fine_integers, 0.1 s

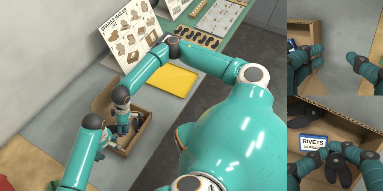R 420 36 903, 0 0 -100, -48 88 0, 12, tips 0 -18 145, 12 -2 144, -12 23 147. L 400 179 955, 0 -10 -100, -4 99 -10, 34, tips 0 26 145, 12 -25 146, -12 -25 147. Base. Camera 35 472 1881, 33 -51 -79, -84 -54 -1
41962,3584,90253,-7748,30434,11,1199,0,-1846,14521,1152,-152,14402,-1151,2277,14669,39959,17860,95490,-608,31348,-1554,3365,0,2550,14524,1151,-2511,14644,-1152,-2539,14697,0,0,0

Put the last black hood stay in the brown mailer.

41810,3638,89553,-7234,30642,402,0,0,-1221,14319,1152,-97,14432,-1152,1356,14451,39962,17862,95469,-613,31352,-1554,3387,0,2549,14529,1151,-2454,14609,-1151,-2546,14697,-7,2,0
